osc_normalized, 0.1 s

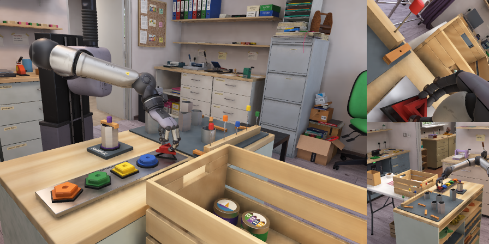R 560 -337 49, 0 0 -100, 91 -41 0, 24, tips 13 20 104, 20 58 106, 5 56 105, -8 36 47. Base. Camera 810 -1016 340, -28 92 -28, 95 30 5

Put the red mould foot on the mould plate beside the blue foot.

[0.002, 0.001, -0.007, 0.000, 0.000, 0.000, 0.78, 0.000, 0.000, 0.000, 0.000, 0.000, 0.000, 0.000, 0.000, 0.000, 0.000, 0.000, 0.000, 0.000, 0.000, 0.000]
